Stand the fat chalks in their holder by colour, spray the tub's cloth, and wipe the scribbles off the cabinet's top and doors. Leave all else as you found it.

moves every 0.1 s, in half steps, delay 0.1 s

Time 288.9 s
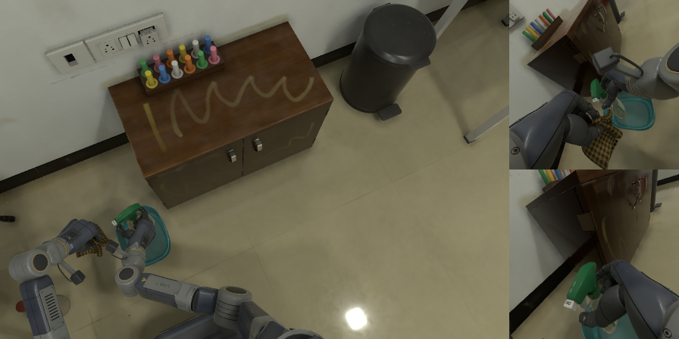C571 R411820316441559555571506570045t515506625i515588626m506543574r490540566l479539559e495777249 L392801296500600500450500413003t516464624i523446626m501447627r488452622l472451609e396775206

Rt500505500i500496500m500500501r500500501l499500500
Rt500498500i500493500m500500501l500500501
Rt500508499i500489498m500501500r499500500l501500500
Rt501523496i502477495m500500497r500500497l501500498
Rt503536492i504469491
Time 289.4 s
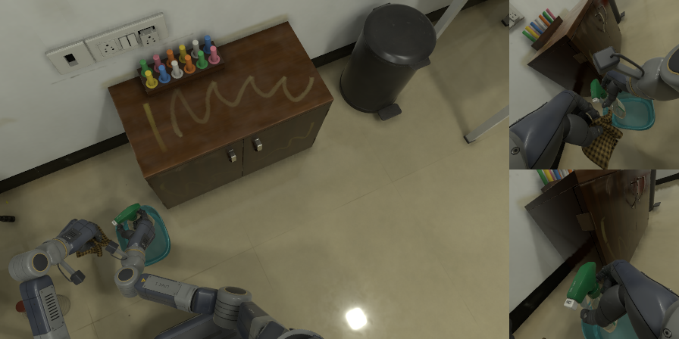C571 R411820316441558556572506569033t515512624i515577625m506544574r490540565l479539559e495777249 L392801296500600500450500413003t516464624i523446626m501447627r488452622l472451609e396775206

Ri503470491m500500497r500500497l501500497
Rt502520496i501481495m500500498
Rt500503499i500495499m500500501r500500501l500500501
Rt500495500i501504500
Rt500495500i501504500
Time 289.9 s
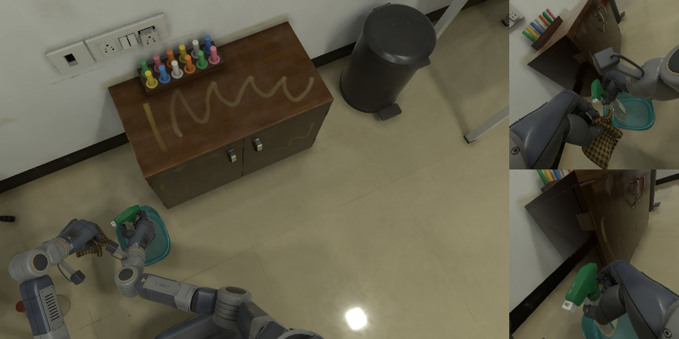C571 R411820316441558556572506570027t515517624i516574625m506543571r490540563l479539557e495777249 L392801296500600500450500413003t516464624i523446626m501447627r488452622l472451609e396775206

Rt499499500i500501500
Rt499499500i500501500
Rt500494500i500508500m500500501r500500501l500500501
Rt501493500i500510500m500500502
Rt501495500i499507500r500500502l500500501
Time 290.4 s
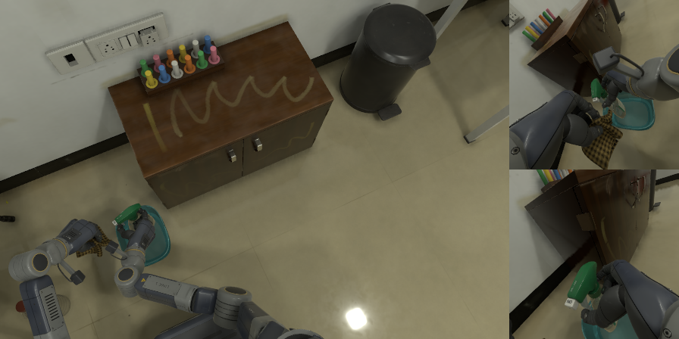C571 R411820316441558556572506569040t514509624i516584625m506543573r490540565l479539558e495777249 L392801296500600500450500413003t516464624i523446626m501447627r488452622l472451609e396775206

Rt500499500i499502500l500500501
Rt500506500i499494500
Rt500514500i500486500
Ri500487500
Rt501500500i500488500
